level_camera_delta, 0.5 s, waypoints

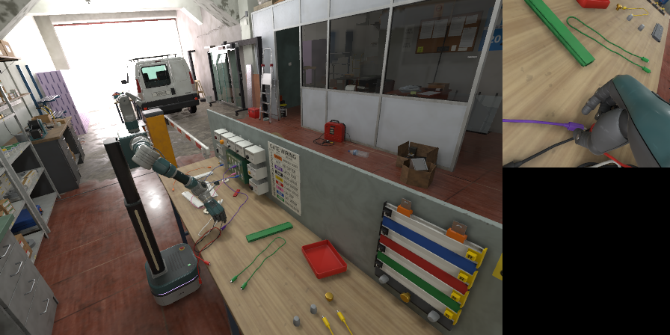R -257 842 1106, 10 99 10, 68 1 -73, 12, tips 15 27 124, 15 66 126, 7 43 74, -10 40 66, -21 40 59. Base. Camera 1763, -5 44 90, 99 11 0

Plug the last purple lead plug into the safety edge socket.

R502541497500476501500t500500500i500500500m499500500r500500500l500500500 B500500500
